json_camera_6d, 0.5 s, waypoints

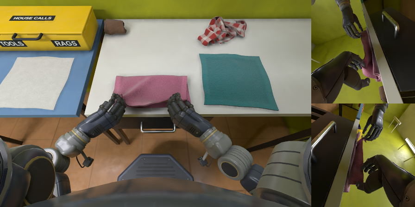R 88 -3 501, -4 -73 69, -96 -16 -23, 39, tips 15 20 124, 21 73 125, 4 74 125, -13 74 121, -27 75 109. L -151 -1 500, 3 -72 69, -97 15 20, 38, tips 15 -20 124, 21 -74 125, 4 -72 125, -12 -74 121, -28 -75 109. Base. Head 0 62. Camera 1270, 0 -47 -88
{"right": {"position": [0.088, -0.003, 0.501], "rotation": [-0.274, 0.669, 0.691, -0.961, -0.161, -0.225], "gripper": 0.039, "thumb": [0.015, 0.020, 0.124], "index": [0.021, 0.073, 0.125], "middle": [0.004, 0.074, 0.125], "ring": [-0.013, 0.074, 0.121], "little": [-0.027, 0.075, 0.109]}, "left": {"position": [-0.151, -0.001, 0.500], "rotation": [0.245, 0.674, 0.697, -0.969, 0.146, 0.199], "gripper": 0.038, "thumb": [0.015, -0.020, 0.124], "index": [0.021, -0.074, 0.125], "middle": [0.004, -0.072, 0.125], "ring": [-0.012, -0.074, 0.121], "little": [-0.028, -0.075, 0.109]}, "base": [0.000, 0.000, 0.000], "head": [-0.001, 1.083]}

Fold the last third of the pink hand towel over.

{"right": {"position": [0.094, 0.000, 0.498], "rotation": [-0.275, 0.690, 0.669, -0.961, -0.169, -0.220], "gripper": 0.038, "thumb": [0.015, 0.020, 0.124], "index": [0.021, 0.074, 0.125], "middle": [0.004, 0.074, 0.125], "ring": [-0.013, 0.074, 0.121], "little": [-0.028, 0.076, 0.109]}, "left": {"position": [-0.162, 0.001, 0.497], "rotation": [0.247, 0.694, 0.676, -0.969, 0.159, 0.190], "gripper": 0.038, "thumb": [0.015, -0.020, 0.125], "index": [0.020, -0.071, 0.125], "middle": [0.004, -0.076, 0.126], "ring": [-0.012, -0.074, 0.121], "little": [-0.028, -0.076, 0.109]}, "base": [0.000, 0.000, 0.000], "head": [-0.001, 1.081]}
